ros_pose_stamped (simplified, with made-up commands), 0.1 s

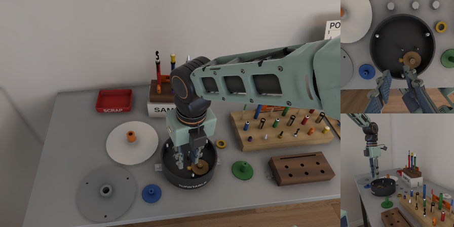R 387 -48 118, 1 0 -100, -46 -89 -1, 30. Base. Camera 183 225 695, 45 -47 -76, -73 -68 -2
pose: {position: {x: 0.3870, y: -0.0476, z: 0.1179}, orientation: {x: -0.972, y: 0.234, z: -0.003, w: 0.002}}
gripper: {position: 0.0302}
base: {forward: 0.0000, left: 0.0000, turn_left: 0.000}

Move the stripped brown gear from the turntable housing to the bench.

pose: {position: {x: 0.3726, y: -0.0803, z: 0.1106}, orientation: {x: -0.970, y: 0.245, z: -0.004, w: 0.000}}
